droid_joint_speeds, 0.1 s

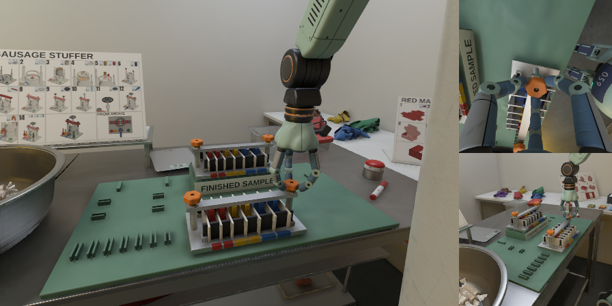R joints 9 5 130 1 37 -166, 329 -55 974, 0 -1 -100, -91 41 0, 34, tips 0 -25 146, 22 13 147, -21 12 147. Torso joints 275. Base. Camera -62 267 1225, 86 -36 -35, -38 -92 2

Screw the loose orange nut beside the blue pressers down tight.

[-0.01, 0.01, -0.02, 0.00, 0.01, 0.01, 0.88, 0.000, 0.029, 0.010, 0.027, 0.019, -0.006, -0.009, 0.014, 0.002, 0.000, 0.000, 0.000, 0.00]
